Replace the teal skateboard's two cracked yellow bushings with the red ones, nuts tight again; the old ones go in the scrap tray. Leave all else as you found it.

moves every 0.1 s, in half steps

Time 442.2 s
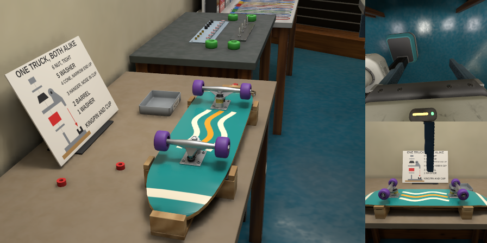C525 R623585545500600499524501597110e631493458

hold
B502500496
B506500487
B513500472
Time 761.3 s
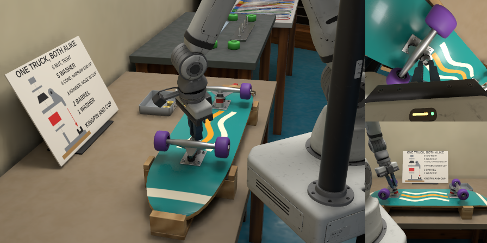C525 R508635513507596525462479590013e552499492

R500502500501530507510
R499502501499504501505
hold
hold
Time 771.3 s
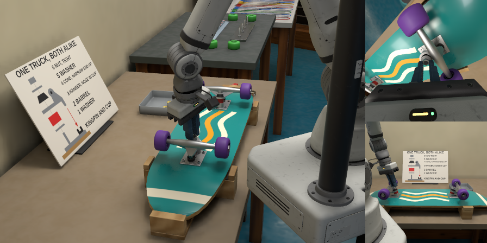C525 R506635514507597525429523434013e551500492

R506504503504574518500
R506504503507604527500
R507504502508616528500
R507504502508618528500
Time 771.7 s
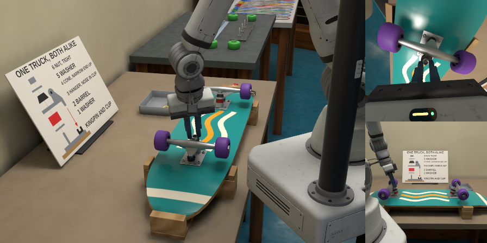C525 R507635514507597525400508498013e552500492

R506504500507618530500
R507506499508618531500
R506506497508618531500
R503506497508618528500
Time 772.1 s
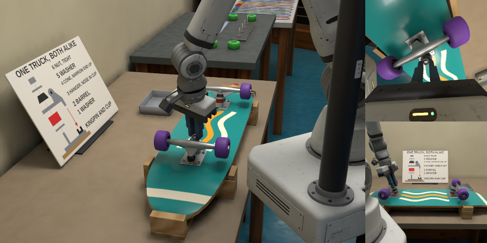C525 R508635514507596525430487570013e553499492

R503506497507618530500
R501506499505590523500
R500506500503546511510
R499506501500514503505
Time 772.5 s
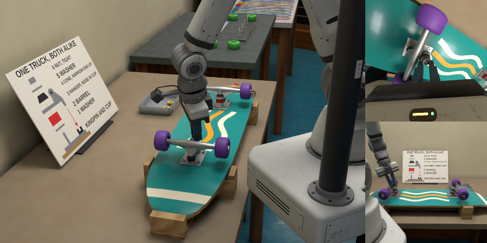C525 R508635513508596525474478594013e552499492

hold
hold
R500500500
R501492499499480496500
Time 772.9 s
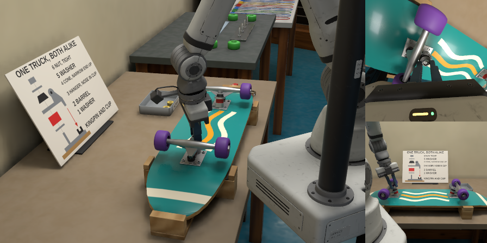C525 R508636513508597525474478594018e552500492

R501484499496450487500
R501484501495424480500
R499490504495410477500
R494498506493402476500
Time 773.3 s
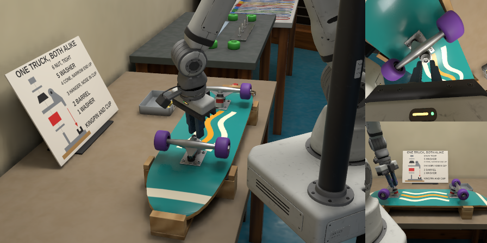C525 R508634514507597525427488567018e554498492

R493500504492400474500
R494500503493400473500
R493498501495400474500
R494500500493400476500
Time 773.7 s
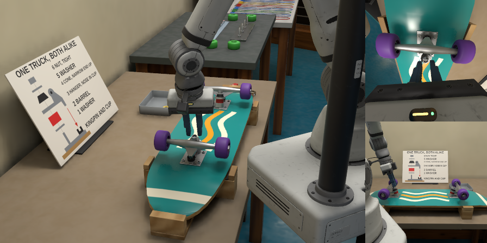C525 R506633514508596525400507504018e553499492

R494500500493402476500
R496502499492402474500
R493502496492402474500
R497506497495424480500
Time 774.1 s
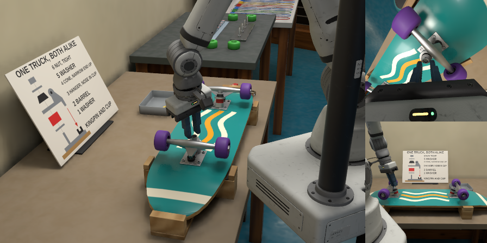C525 R506634514508597525418520447018e552499492

R500514500499462490492
R504514501
hold
hold
R503502500499502501496
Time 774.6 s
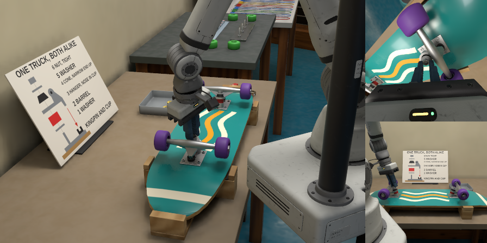C525 R506636514508596525429523433013e551500492

R503502500501528507496
R504502501504572518505
R506502503507604527500
R507502502507616530500
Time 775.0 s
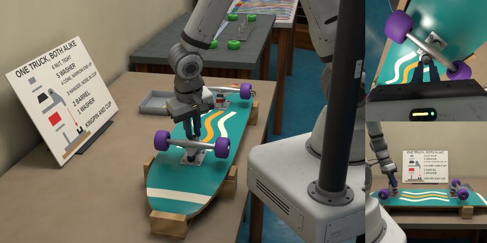C525 R506636514507597525407515468013e551500492

R506502500508618528500
R507502499508618528500
R506502497508618531500
R506504497508618531500
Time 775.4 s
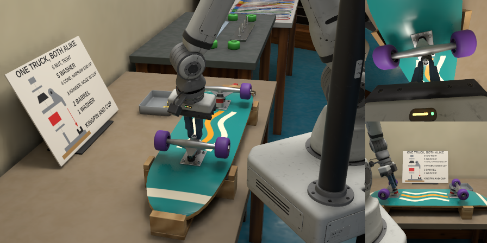C525 R507636514507596525407498537013e552499492

R504504496507618530500
R501504496507618530500
R500504497505590523500
R499502499503546511500
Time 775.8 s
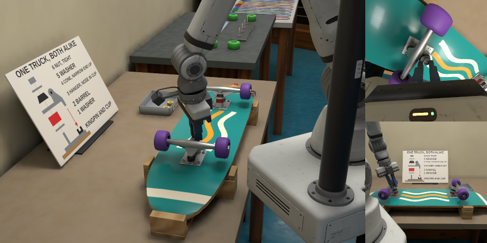C525 R508636513508596525469478593013e552499492

hold
R499502501
hold
R500500500500500500500
hold
